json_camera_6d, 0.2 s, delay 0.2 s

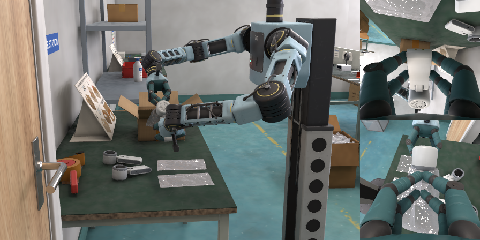R -70 -67 1630, 22 80 -56, -96 7 -27, 0, tips 19 -3 130, 19 10 131, -19 6 132, -19 -7 133. L -43 46 1532, -14 25 96, -97 14 -18, 30, tips 19 22 130, 19 -24 131, -19 -24 131, -19 22 130. Base. Camera 1328, -1 -97 -25
{"right": {"position": [-0.070, -0.067, 1.630], "rotation": [0.172, -0.591, -0.788, -0.961, 0.075, -0.265], "gripper": 0.000, "thumb": [0.019, -0.003, 0.130], "index": [0.019, 0.010, 0.131], "middle": [-0.019, 0.006, 0.132], "ring": [-0.019, -0.007, 0.133]}, "left": {"position": [-0.043, 0.046, 1.532], "rotation": [0.179, 0.958, -0.226, -0.974, 0.141, -0.175], "gripper": 0.030, "thumb": [0.019, 0.022, 0.130], "index": [0.019, -0.024, 0.131], "middle": [-0.019, -0.024, 0.131], "ring": [-0.019, 0.022, 0.130]}, "base": [0.000, 0.000, 0.000]}

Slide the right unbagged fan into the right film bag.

{"right": {"position": [-0.070, -0.067, 1.630], "rotation": [0.172, -0.591, -0.788, -0.961, 0.075, -0.265], "gripper": 0.000, "thumb": [0.019, 0.010, 0.124], "index": [0.019, -0.012, 0.120], "middle": [-0.019, -0.016, 0.120], "ring": [-0.019, 0.017, 0.119]}, "left": {"position": [-0.040, 0.032, 1.516], "rotation": [0.210, 0.830, -0.517, -0.974, 0.130, -0.187], "gripper": 0.015, "thumb": [0.019, -0.008, 0.117], "index": [0.020, 0.023, 0.098], "middle": [-0.019, 0.023, 0.101], "ring": [-0.018, -0.022, 0.101]}, "base": [0.000, 0.000, 0.000]}
